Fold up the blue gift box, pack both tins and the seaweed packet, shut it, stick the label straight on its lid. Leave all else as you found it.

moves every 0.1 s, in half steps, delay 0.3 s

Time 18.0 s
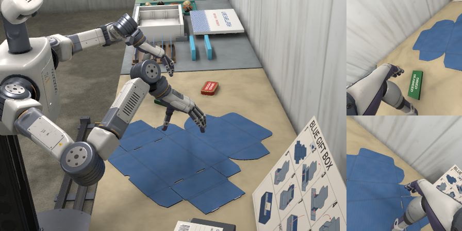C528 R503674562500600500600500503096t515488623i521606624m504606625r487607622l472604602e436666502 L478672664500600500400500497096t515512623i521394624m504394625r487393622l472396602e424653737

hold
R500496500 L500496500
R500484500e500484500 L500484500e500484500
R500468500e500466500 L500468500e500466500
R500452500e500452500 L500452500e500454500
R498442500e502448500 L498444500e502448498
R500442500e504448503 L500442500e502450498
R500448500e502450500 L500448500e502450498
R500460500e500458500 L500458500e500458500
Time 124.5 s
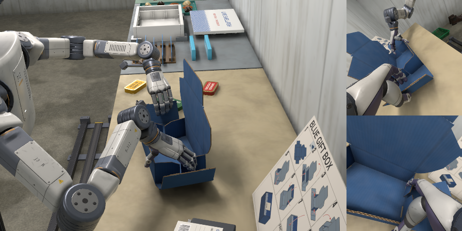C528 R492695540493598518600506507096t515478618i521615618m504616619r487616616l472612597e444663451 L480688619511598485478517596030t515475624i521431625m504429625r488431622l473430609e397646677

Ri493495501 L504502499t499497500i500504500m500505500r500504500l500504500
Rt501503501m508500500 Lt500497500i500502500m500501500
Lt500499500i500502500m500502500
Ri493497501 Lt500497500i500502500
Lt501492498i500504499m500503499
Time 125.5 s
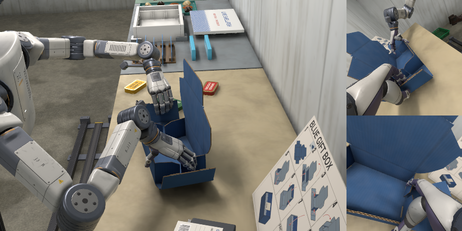C528 R492695540493598518600506507096t515479618i521615618m504616620r487616616l472612597e444663451 L480688618511598485478517596012t516465623i521439624m504436624r488436622l473434609e397646677

hold
Lt500497499i500503500m500502500r500503500l500503500
Li500504499m500502500r500503500l500502500
Lt500496499l500502500
Rt500501501 L502502498m500502500
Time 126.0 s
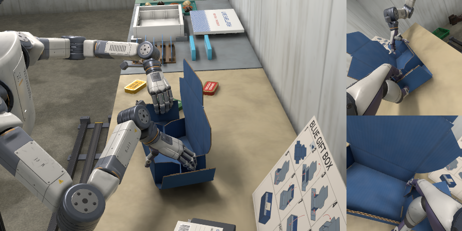C528 R492695540493598518600506507096t515479618i521615618m504616620r487616616l472612597e444663451 L480688618511598485478517596002t516458621i521443624m504440624r488441622l473439609e397646677

Lt501495499r500502499l500502500
L503498496502500500500i499504499
Rm507499500 L503496495504500501500t501494498l500501500
Rt501503501 L507484485512498502500t501493498m500501500
Ri494496501 L509474475517498506500i500504499
L511466467521498506500m500502499
Rm508499501 L512464464521498506500t501492497i500505499
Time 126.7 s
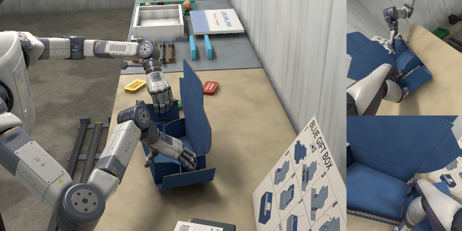C528 R492695540493598518600506507096t515477617i521615618m504616619r487616616l472612597e444663451 L480688618511598486478516596000t516458622i520444624m504443624r487443622l473442609e398646677

Rt500503501i494497501 L512466460522498504500
L513468456522498504500m500501500
Rm507499501 L515474454522498504500
Rt501502501 L516478450521498506500t501491497r500501500
L517484448521498506500
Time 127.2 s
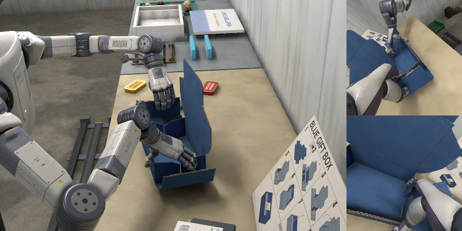C528 R492695540493598518600506507096t515478618i521615619m504616619r487616616l472612597e444663451 L482680611506600503476499597000t516459622i521445624m504443624r487443622l473441609e407642673

Rt501501501 L517488448520498504500
Ri495497501m507498501 L516494452518498504500r500502499
L513496458516498503500t501492497i500503499e544482464
L510498471512498502500t501495498i500502499m500499500r500501500
L506498489t501496499i500501500l500502500
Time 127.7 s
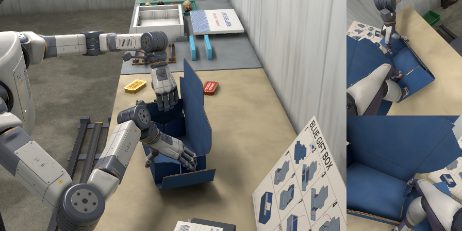C528 R492695540493598518600506507096t515478618i520615619m504616620r487616616l472612597e444663451 L485675598501597523475478594000t516459623i521445624m504444624r487443622l473440610e424637663

L501498504t500498499l500501500
L499496514t500500499i500499500r500499500l500499500
Rt502503501 L498494518498500500500t500502500i500497500m500497500r500497500l500498500
L498492520494500499500t500499500i500499500m500499500r500499500l500499500
Ri495497501 L496488528486500497500t500501500i500498500m500498500r500498500l500498500
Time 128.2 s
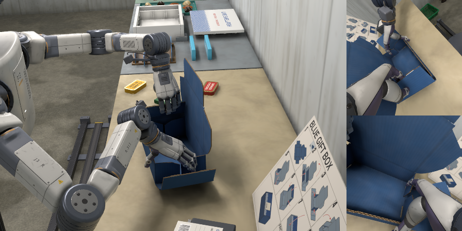C528 R492695540493598519600506507096t515478617i521615619m504616620r487616616l472612597e444663451 L486674594500596529475471593002t516461623i521445625m504443624r487443622l473440610e427635660

L493484535479502494500t500503500i500496500m500497500r500496500l500496500
L492480541473502492500t500514501i500486501m500488501r500489499l499487499
L491478545471502494500t500507501i500495501m500496501r500495499l500496499
Rt500501501 L490478551473502494500t500516501i500486501m500487501r500488500l500488499
L489478555475502495500t500504501i500497500m500498500r500497500l500499500
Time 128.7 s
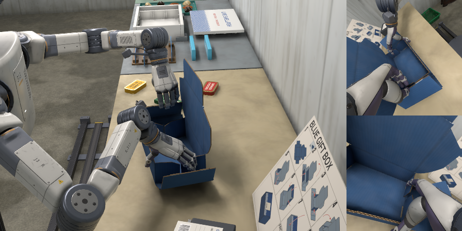C528 R492695540493598518600506507096t516479618i521615619m504616620r487616616l472612597e444663451 L485670601503598519475482595009t515464623i521441624m504439624r487439622l473436610e419636667

Rt500501501i495498501 L488486561473498492500t500515501i500486500m500487500r500486500l500488500
Rt500502501m506497501 L487498565469494490500t500510500l500491500
L485524572460486486500
Rt500503501i495496501 L483546582453478480500e377516540
L483566584449472477500e377514532
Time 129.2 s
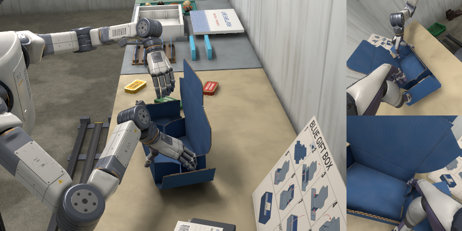C528 R492695540493598519600506507096t515477617i521616619m504616620r487616616l472612597e444663451 L482665613509599495475507597042t515481625i521424626m504425626r487424622l472422610e403639677

L484574580450470475500
L487578565451470478500
L490576549457474481500e436550491
Rt499503501 L494556527472482486500e462550486
Ri496497500 L498532512487492493500e480542486
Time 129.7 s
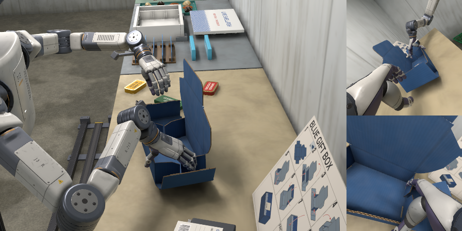C528 R492695540493598518600506507096t515478617i521615619m504616620r487616616l472612597e444663451 L478675629528589464464545582052t515487624i521419626m504419625r487418622l473417609e380642683

Rt499502501 L502510500496498497500e493518493
Ri496498500
L502502498
Rt500502501i495500500 L502502500500500502500
Ri495500500
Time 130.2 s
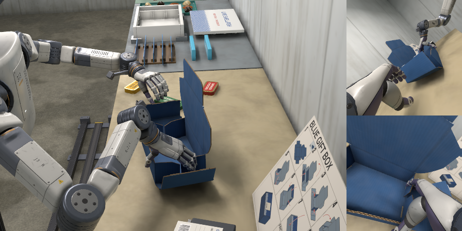C528 R492695540493598518600506507096t515479618i521613619m504617619r487616616l472612597e444663451 L477686635542576451459565565053t515487624i521419626m504419625r487418622l473417609e371651681

Ri495500500m506496502
L503506496
Rt501502501 L507518487e504522491
Ri495499500 L511528474498500498500e506544481
L515532458493500494500e506566469
L517524446487502491500e512568464
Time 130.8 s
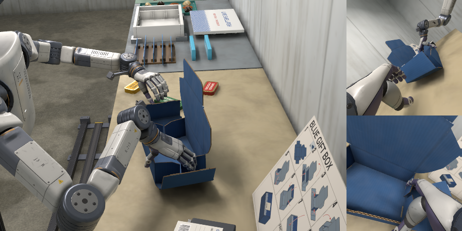C528 R492695540493598518600506507096t515478618i521615618m504617620r487616616l472612597e444663451 L478687634542576451459564565053t515487624i521419626m504419625r487418622l473417609e371652680

L519512438484508491500
Rm506495501 L523500439484512491500
L523492439486516491500
L524488442489518494500
Ri495500500 L523486446495522497500
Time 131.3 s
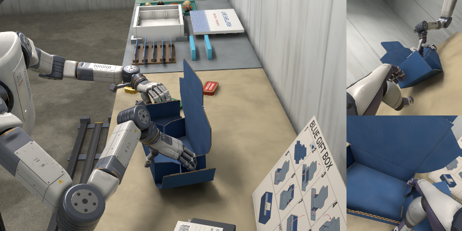C528 R492695540493598518600506507096t515478618i521615618m504617620r487616616l472612597e444663451 L481691623544569443465572560053t515487624i521419626m504419625r487418622l473417609e373665674

L525482450498524502500
Ri495499501 L528480455502524509500
L529482457505524515500e571480490
L531486457510522522500e573472492
Rt500503501i495496501m505495502 L529492459515516528500e571468492
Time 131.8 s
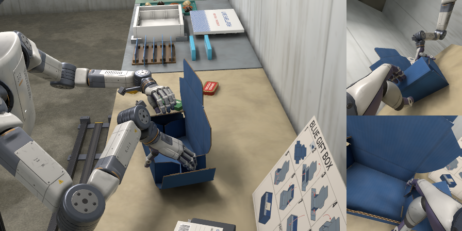C528 R492695540493598518600506507096t515478618i521617618m504617619r487616616l472612597e444663451 L486687608533564431478577560053t515487624i521419626m504419625r487418622l473417609e389671666

L527496459523512529500e565466491
L524502462525508526500e557464493
Rm506494502 L519506469525506519500t500499500
L513506478520502514500
Rm506494502 L507504487
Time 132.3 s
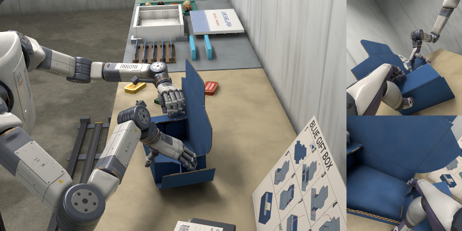C528 R492695540493598518600506506096t516478618i521615619m504616620r487616616l472612597e444663451 L491685599511577437473564572054t515488624i521419626m504419625r487418622l473416609e403665664

Rt499502501 L503504495504500503500
Lt501498500l499500500
Rt499501501
Ri496497500
L503504496505502503500
Rt498503501 L504506491517504506500
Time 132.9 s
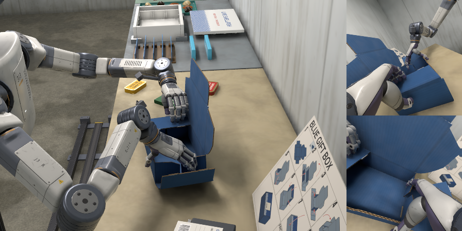C528 R492695540493598518600506506096t517478618i521616619m504616620r487616616l472612597e444663451 L493686595504584446470553579054t514488624i521419626m504419625r487418622l473417609e409660663

L507508485531504510500t501497501
L508510481540506512500
Ri496500501m507493502 L508514481544506513500t501498500
L508520483546508514500t501499500i500501500r500502500l500501500
Rt498502501 L504526489544506513500t501496499i500502499m500501499r500506500l500506500
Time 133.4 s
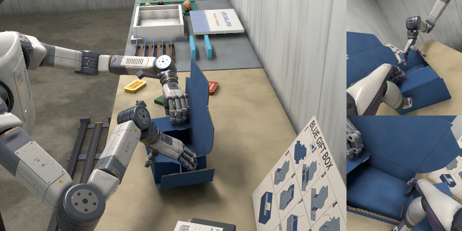C528 R492695540493598518600506506096t516478618i521614618m503616620r487616616l472612597e444663451 L493687594499591458470540586053t515487625i521419626m504419625r487418622l472417609e412658663

L504528493543506511500t500492499i500504499m500502499
L501528496532504502500m500502500
Rt498503501i496496501 L498524500519504496500t500493499i500503500m500503500r501501500l500503500e508486500
Ri496495502 L493520503510504492500t500492499i500503500m500503500r500501500e492494511
Rt497503501 L493516507504504491500t501491499i500504500m500503500l500502500
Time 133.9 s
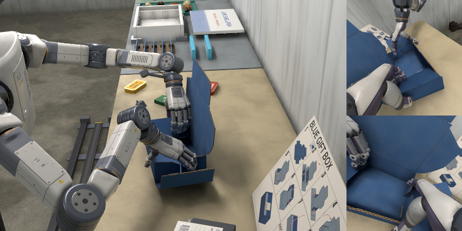C528 R492695540493598518600506506096t516477618i521617618m504616620r487616616l472612597e444663452 L493692592490599496473502596048t515484624i521423625m504421625r487423622l472422609e424648658

L491516506502502488500t501491499i500504500m500505500l500502500
Ri495495501 L491514506502502488500t501491499i500505500m500505500r500502500l500503500
L493514507502502488500t501490499i500506500m500505500l500503500
Ri495496501 L493514507500504488500t501490499i500507499m500505499l500503500
Rt499503501 L494512507500502490500t501489498i500508498m500504499r500502500l500503500
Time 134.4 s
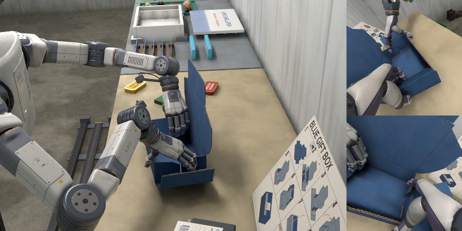C528 R492695540493598518600506506096t516478617i521616618m504616620r487616616l472612597e444663452 L492695594499600501475499597038t515478623i521426625m504424625r487424622l472425609e422648661

Rm508492502 L496508507t501489497i500509498m500505499l500504500
L498506510t501489497i500510498m500505499r500502500
L498504510t501489497i500511498m500506499r500502500
L498504512502500500500t500489498i500512498r500503500l500502500
Rt499503501 L500502512t500488497i500513497m500507498
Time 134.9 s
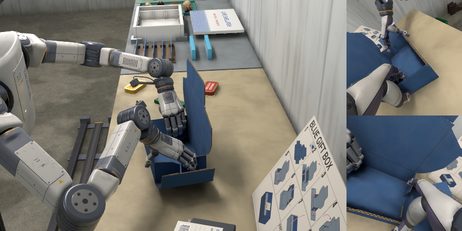C528 R492695540493598518600506506096t515478618i521615618m504616620r487616616l472612597e444663452 L490697595507600501476500597026t516471623i520430625m504429625r487427622l472431609e417649664

L502500511t500487497i500515496m500508498r500503499
Ri495498501m507492502 L502498509500500500500t500487496i500516496m500509498r500503499l500502500
Rt498502501 L503496507t500486496i499517496
L503496507t500484495i499518495m501510497
L503496505t500483495i499518495m501510497l500501500
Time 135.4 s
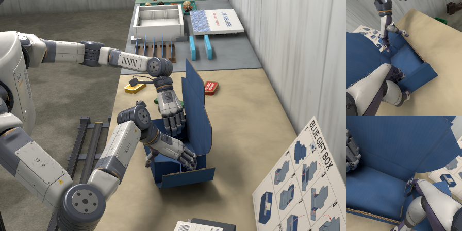C528 R492695540493598518600506506096t517479618i521615618m504616620r487616616l472612597e444663452 L490697596507600502476500597023t516468623i521430625m504430625r487431621l473433609e416648665

Rt498502501 Lt500481493i500519494m500511496r501502500l500502500
Rm506492502
Lt501479492i500520493m500511496
Rt497502501 Lt501478492i499521493m501511496r500502500
hold
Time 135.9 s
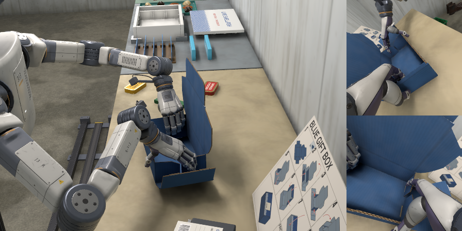C528 R492695540493598518600506506096t516478617i521615619m505616620r487616616l472612597e444663452 L490696597507600502477500597021t516467623i521432625m504432625r488432621l473436609e416648665

hold
Lr500503499
Rt498504502
Rt497504502 L503500505496500499500
Rm505492502 L503500507492500498500
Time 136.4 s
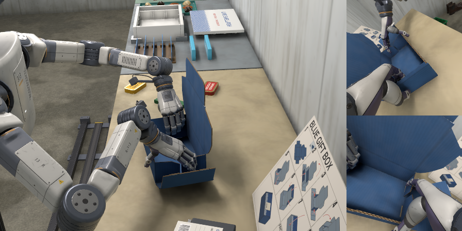C528 R492695540493598518600506506096t516477617i521615619m505616620r487616616l472612597e444663452 L490696597507600502477500597019t516467623i521433625m504433625r488433621l473436609e416648665

L503500507486500497500
Rt498506502 L502500509484500497500
Ri494497501 L502498509482500496500
Rt498506502 L502498509482498496500
Rt497506502 L503498507482498496500
Ri495497501 L503500507482498496500
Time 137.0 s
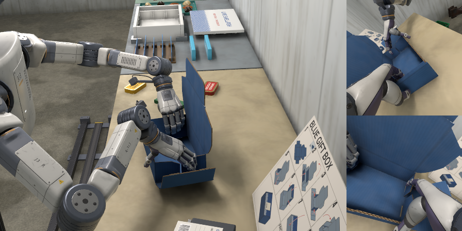C528 R492695540493598518600506506096t515477617i521615619m504616620r487616616l472612597e444663452 L490696597509599493477508597018t516467623i521434625m504433625r488434621l473436609e413650666

L505498507483500494500t500479492m500510496r500502500l500502500
L505498507487500495500
Rt498505502 L505498505490498498500
L503500505494498499500r500503499l501503499
hold
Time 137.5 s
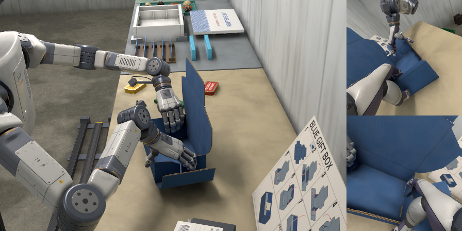C528 R492695540493598518600506506096t515478618i521615619m504616620r487616616l472612597e444663452 L490695597512597480478522595017t515467623i521435625m504434625r488433621l472435609e409654667

Rm505491503
hold
Rt498504502i496497501
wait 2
L505498503
Rt498506502 L506498501500500500500t500482494i499515495m500508497
Rm505492502 L506498501502500500500t500485495i499514495m500507497l501502500
L506498499504500499500t500490497i500510497m500505498r500501500l501501500
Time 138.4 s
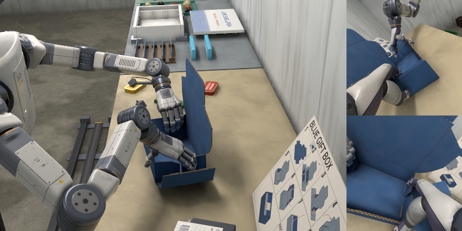C528 R492695540493598518600506506096t515477617i521615619m504616620r487616616l472612597e444663452 L490696597512597477477525594017t515467623i521435625m504434625r487434621l473435609e409654667

L507498497506500499500t500496499i500503499m500502499
Rt497505502 L505500497506502501500t500501500i500499500m500499500r500499500l500499500
Ri496498500 L505502497506502501500t500502500i500497500m500496500r500496500l500497500
L505502495506502501500t500503500i500495500m500495500r500495500l499494500
L503504495506502501500t499507500i500495500m500494500r500495500l499491500
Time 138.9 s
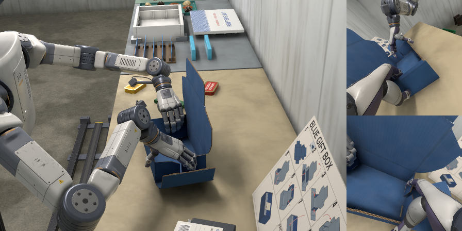C528 R492695540493598518600506506096t516479618i521615619m504616620r487616616l472612597e444663452 L490695597512598481478521595020t515469623i521434625m504434625r487434621l473436609e410653667

L503510495506500501500t499508500i500495500
Rt497504502 L503518495508500502500t499507500m500498500
Rm505491501 L503522495510500502500t500501501r500502500l500501500
L503524496509500504500t501494500i500503500m500501500r500504500l500504500
Ri496499500 L503522496510498502500t501486498i500507499m500503499e509494496
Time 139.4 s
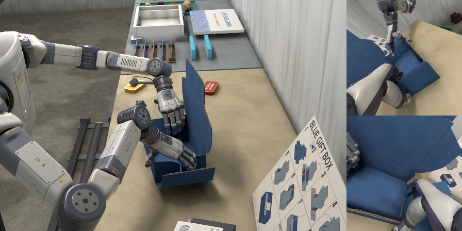C528 R492695540493598518600506506096t515478618i521614619m504616620r487616616l472612597e444663452 L490697596510599487479515597037t515478624i521426625m504426625r487428621l472426609e413653665

L502514498t502479495i500511498m500506499r500502500
Rt497506502i496500500m505492502 L500508502504500501500t503471490i500515496m500508498r500504499
L500506502500500502500r500504499
Rt498506502 L500502500498500502500i499514496m500507498r501505499l500502500
Rm505492503 L500500500494500499500i499515496m500507498r501505499
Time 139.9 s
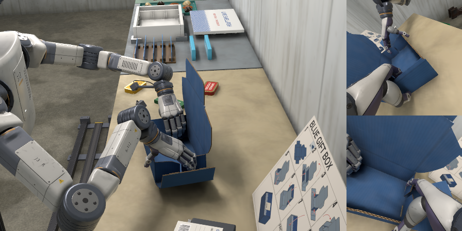C528 R492695540493598518600506506096t515477618i521615618m504616619r487616616l472612597e444663452 L490701596509599494478508597024t515470623i521431625m504430624r487431621l472430609e414652665

Ri496498501 L500500500494502499500
L502500502494502499500r500505499
L502498502494500499500
L501498504492500498500t502479492m501506498r500505499
Rm505493502 L501498504t502480493
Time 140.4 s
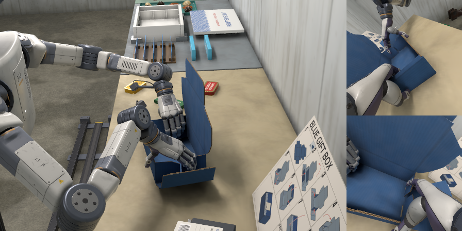C528 R492695540493598518600506506096t515479618i521616618m504615620r487616616l472612597e444663452 L490701597509599491479511597020t515467622i521432625m504432624r488433621l472432609e413652665

Rt499504502 L501500504494500499500
Ri496497501 L501500504494500499500m500507498r500507498
L501498504
hold
Rm505494502 L502494502t502481493i500517495m500510497l500503500
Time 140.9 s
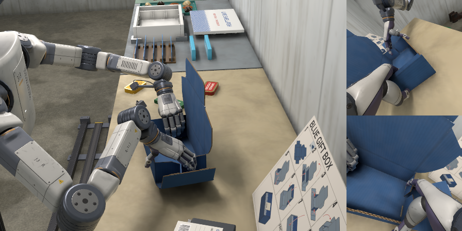C528 R492695540493598518600506506096t514478618i521616618m504615620r487616616l472612597e444663452 L490700597510599486480515597018t516465622i521432625m504432624r487432622l472432609e412653666

Rt500505502 L502494502
Rt500506502
L504496503t502481493m501509496r501508498l501502500
Rt500505502
hold
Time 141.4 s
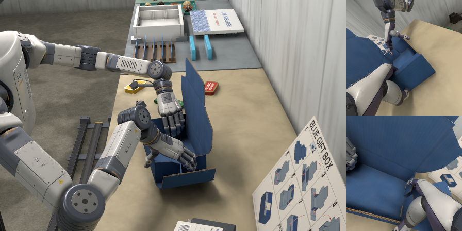C528 R492695540492598519600506507096t514478618i521616618m504615620r487616616l472612597e444663451 L490699597510598485480516597016t516464622i521433625m504433625r487434622l472434609e411653666

Rm505494501
hold
Ri496497501m505495501
L502500502496498499500
L502500502494498499500
Rt500504502 L501500504490498498500
L503498505489498496500t501481493r501508497
Rm504495502 L503498505485498495500
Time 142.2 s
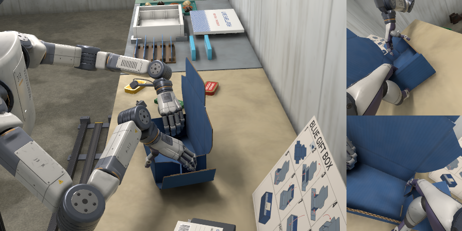C528 R492695540492598519600507507096t515479618i521615619m504616620r487616616l472612597e444663451 L490699598510598484480518596015t516464622i522434625m505434624r487434622l473434610e411653666

L503498507485500495500
L501498506482500496500
L501498504484498497500t501482493l500503499
L503498505485498495500
Rm504495501 L503496507485498495500
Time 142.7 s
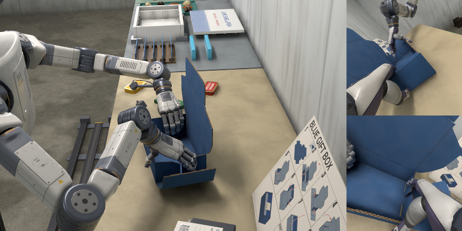C528 R492695540492598519600507507096t515478618i521615619m504616620r487616616l472612597e444663451 L490699598512596474481528594015t516464622i522435625m505434624r488435622l473434610e408656666

L503496507484498497500
Rt499505501 L503496505488496498500
Ri496499500 Lt501478492i499512496m500505498r500506498l500502500
Rt498504501m503494502
Ri497499500
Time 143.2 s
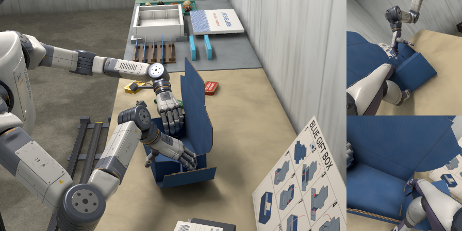C528 R492695540492598519600507507096t516479618i521615619m505617619r487616616l472612597e444663452 L489699598514593466482536591015t516467623i522436624m505436624r488436621l473434609e406659666

Rt497501501
Rm503493502
hold
Rt497502500i497500500
hold
Rm502493502 L504498501498498500500
Rt497500500 L504500499504498501500
Rm502492502 L505502497512498502500
L504504493516498503500
R498512498t498500500 L502506492518498504500e516478503
R498514498t499500500 L500506490517498506500t500478492i499512496m500506498r501506498
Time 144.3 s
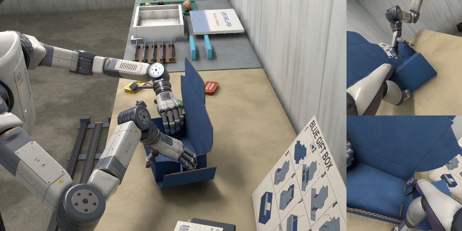C528 R492695540492598519600506507096t515480618i521615618m504616619r487616616l472612597e444663452 L490699599514594468481534592015t516466623i521436624m505436624r488436621l473434609e407658666

L502504492515498505500t500479493i499511497l500501500
L502502492511500504500t500484495i500507498m500503499r500503499
L502502492507500504500t500494498i500502500m500501500r499500500
Rt500500501m504494502 L500500492505500505500t500499499i500499500m500499500r500499500l500499500
Rm504494503 L500502492505500505500t500500499i500497500m500496500r500497500l500497500
